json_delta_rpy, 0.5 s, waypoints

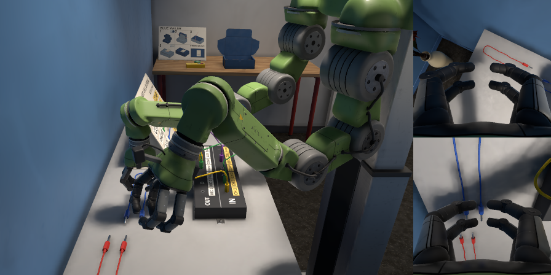R 586 24 76, -2 0 -100, -100 -1 2, 15, tips 18 -16 130, 18 15 131, -18 16 130, -18 -15 130. L 528 405 258, 45 20 -87, 41 -91 0, 23, tips 18 20 130, 18 -20 130, -18 -20 131, -18 20 131. Base. Camera 452 921 678, -6 -90 -43, -100 5 3

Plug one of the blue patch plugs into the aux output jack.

{"right": {"position": {"x": 3.0, "y": -2.7, "z": -78.0}, "rotation": {"roll": 0.4, "pitch": -1.0, "yaw": 0.5}, "thumb": {"thumb_x": 0.0, "thumb_y": 0.1, "thumb_z": 0.0}, "index": {"index_x": 0.0, "index_y": 0.7, "index_z": 0.0}, "middle": {"middle_x": 0.0, "middle_y": 0.3, "middle_z": -0.1}, "ring": {"ring_x": 0.0, "ring_y": -0.7, "ring_z": 0.2}}, "left": {"position": {"x": -0.1, "y": -1.9, "z": 1.1}, "index": {"index_x": 0.0, "index_y": -0.3, "index_z": 0.1}, "middle": {"middle_x": 0.0, "middle_y": -0.3, "middle_z": 0.0}, "ring": {"ring_x": 0.0, "ring_y": 0.2, "ring_z": 0.0}}, "base": {"forward": 0.1, "left": -0.1, "turn_left": 0.0}}
